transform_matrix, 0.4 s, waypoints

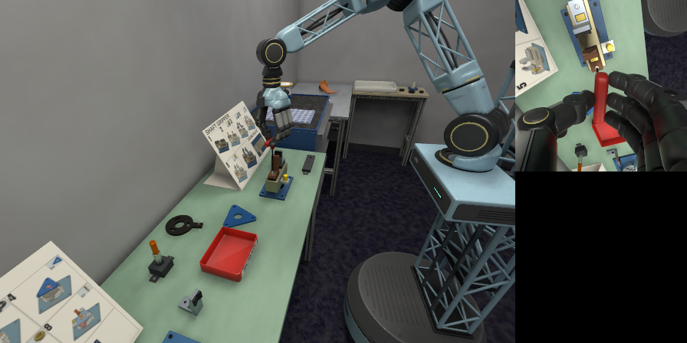R 701 29 1130, -3 8 -100, -89 46 6, 12, tips 0 -19 175, 30 17 177, 0 16 177, -30 16 178. Camera 573 858 1511, 19 -82 -53, -98 -20 -4
matrix: -0.459 -0.888 -0.029 0.701 -0.886 0.456 0.083 0.029 -0.060 0.064 -0.996 1.130; gripper: 0.012; thumb: 0.000 -0.019 0.175; index: 0.030 0.017 0.177; middle: 0.000 0.016 0.177; ring: -0.030 0.016 0.178

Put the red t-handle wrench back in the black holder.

matrix: -0.748 -0.664 0.001 0.703 -0.661 0.745 0.090 0.019 -0.061 0.066 -0.996 1.171; gripper: 0.000; thumb: 0.000 0.002 0.166; index: 0.030 0.004 0.173; middle: 0.000 0.004 0.173; ring: -0.030 0.004 0.173
